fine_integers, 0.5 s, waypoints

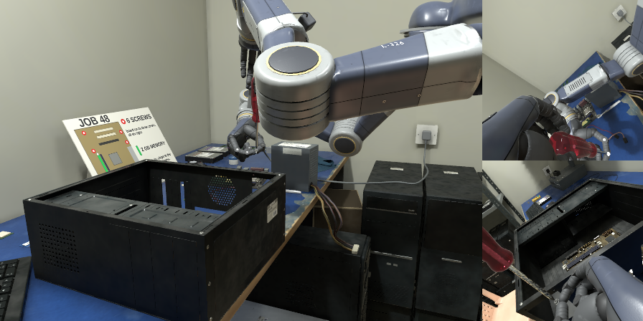R 474 -216 195, -61 63 -49, 78 59 -22, 0, tips 17 38 106, 19 51 108, 7 44 68, -10 42 60, -22 40 55. L 460 -159 373, 16 -30 -94, 12 95 -28, 23, tips 15 -29 124, 22 -66 124, 3 -67 125, -13 -62 121, -28 -65 109. Base. Camera 376 723 411, 14 -96 -24, -99 -14 -2
47354,-21590,19524,-10566,-18133,-3302,0,1743,3831,10633,1921,5114,10782,683,4387,6788,-974,4153,6021,-2176,3989,5478,45977,-15917,37275,1461,29253,-4383,2254,1546,-2902,12396,2226,-6605,12438,329,-6708,12499,-1292,-6223,12137,-2787,-6497,10888,0,0,0

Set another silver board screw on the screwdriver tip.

47348,-21592,19525,-10567,-18136,-3300,24,1833,4089,10511,2013,4873,10664,679,4393,6808,-982,4200,5956,-2157,3987,5487,45987,-16010,36755,1465,29252,-4381,738,1862,-6697,10602,2041,-4457,11630,410,-5039,11728,-1291,-6262,12139,-2780,-6560,10886,-1,-2,3
